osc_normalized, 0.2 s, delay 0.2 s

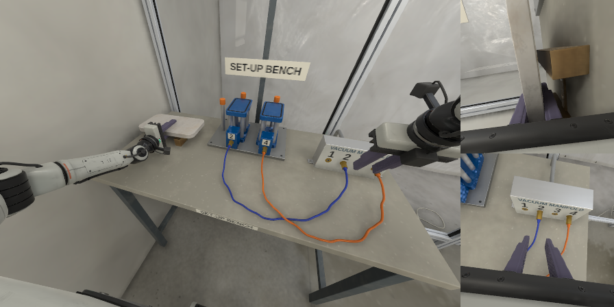R 533 -282 960, 42 -4 -91, -6 -100 2, 36. L 736 451 876, 100 -1 -8, -8 0 -100, 20. Camera 153 21 1272, 73 18 -66, 24 -97 0

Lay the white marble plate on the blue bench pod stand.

[-0.002, 0.000, 0.000, 0.000, 0.000, 0.000, 0.44, -0.010, -0.005, 0.154, 0.000, -0.008, 0.000, 1.00]
